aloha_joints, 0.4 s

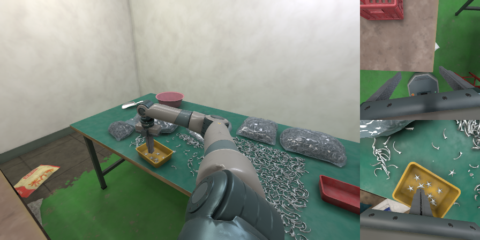R joints 33 74 -27 86 76 -96 90, 507 -662 41, -1 0 -100, -100 -5 1, 2. L joints 107 10 -89 81 106 -96 72, 617 -32 280, 0 0 -100, 0 -100 0, 128. Torso joints 606. Camera 91 -87 609, 34 -81 -47, -92 -39 0
[1.866, 0.166, -1.556, 1.407, 1.847, -1.679, 1.259, 1.00, 0.579, 1.288, -0.471, 1.499, 1.322, -1.679, 1.577, 0.01, 0.606]

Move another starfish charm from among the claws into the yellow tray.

[1.866, 0.167, -1.556, 1.407, 1.847, -1.678, 1.259, 1.00, 0.547, 1.276, -0.476, 1.492, 1.311, -1.637, 1.579, 0.00, 0.606]
